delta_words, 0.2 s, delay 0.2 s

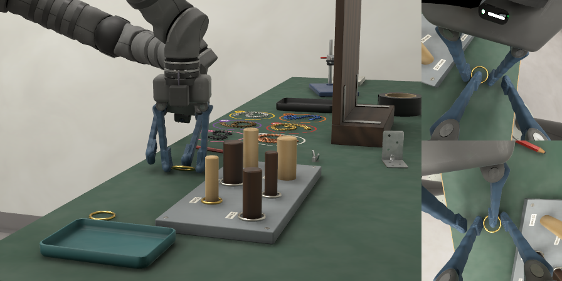R -50 313 1253, 1 100 5, 99 0 -13, 45. L -79 305 1269, -17 65 -74, -98 -11 13, 50. Camera 332, 0 21 98, 100 0 0

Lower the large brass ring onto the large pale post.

R right 1 up 23 near 3 tipaway 0 close 8 L right 4 up 23 away 36 tipaway 0 open 1
